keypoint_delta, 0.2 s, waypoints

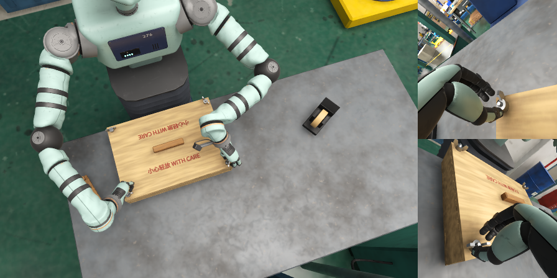R -285 1130 164, 0 100 0, 44 0 90, 21, tips 13 23 104, 18 56 106, 3 56 105. L 85 1130 285, 0 100 0, -77 0 64, 21, tips 12 -23 105, 18 -56 105, 3 -56 105. Base. Camera 2091, 1 95 31, 100 -1 0

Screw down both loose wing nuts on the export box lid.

R500505501499499495503499503t500499499i500500499m500501499 L500506501497499502504499497t500501500i500500500m500500500 B500500500
